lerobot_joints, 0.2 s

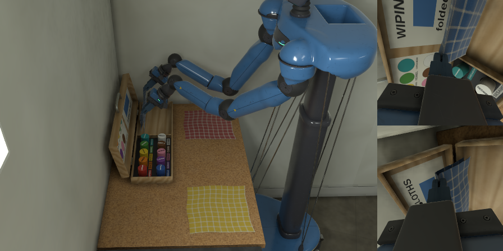R joints 22 22 92 16 -72 70, 676 -391 984, 69 0 -72, -72 1 -69, 2. L joints -41 41 58 -30 -67 -45, 675 -172 983, 69 0 -72, -72 0 -69, 2. Torso joints 711. Base. Camera 513 1513 2154, -3 -80 -60, -100 3 1
{"right_j1.pos": 21.7, "right_j2.pos": 21.8, "right_j3.pos": 91.9, "right_j4.pos": 15.6, "right_j5.pos": -72.5, "right_j6.pos": 69.6, "right_grip.pos": 2, "left_j1.pos": -41.4, "left_j2.pos": 41.4, "left_j3.pos": 58.4, "left_j4.pos": -29.9, "left_j5.pos": -67.1, "left_j6.pos": -44.9, "left_grip.pos": 2, "t1.pos": 710.6, "forward.pos": 0.0, "left.pos": 0.0, "turn_left.pos": 0.0}

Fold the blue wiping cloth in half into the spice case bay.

{"right_j1.pos": 21.7, "right_j2.pos": 21.7, "right_j3.pos": 92.0, "right_j4.pos": 15.6, "right_j5.pos": -72.4, "right_j6.pos": 69.6, "right_grip.pos": 0, "left_j1.pos": -41.4, "left_j2.pos": 41.4, "left_j3.pos": 58.4, "left_j4.pos": -30.0, "left_j5.pos": -67.1, "left_j6.pos": -44.9, "left_grip.pos": 0, "t1.pos": 710.6, "forward.pos": 0.0, "left.pos": 0.0, "turn_left.pos": 0.0}
